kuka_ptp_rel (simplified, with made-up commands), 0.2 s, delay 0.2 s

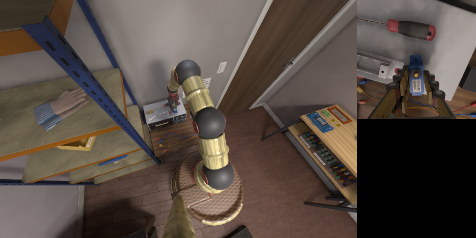R joints -1 46 24 79 0 32 -18, 670 17 43, -1 0 -100, 34 -94 0, 27. Torso joints 439. Base. Camera 44 172 1003, 46 -15 -88, -30 -95 0

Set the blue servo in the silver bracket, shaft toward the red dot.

PTP_REL {A1 -0.06, A2 -1.73, A3 -0.30, A4 0.93, A5 -0.10, A6 1.20, A7 1.13}
GRIP(18.9)
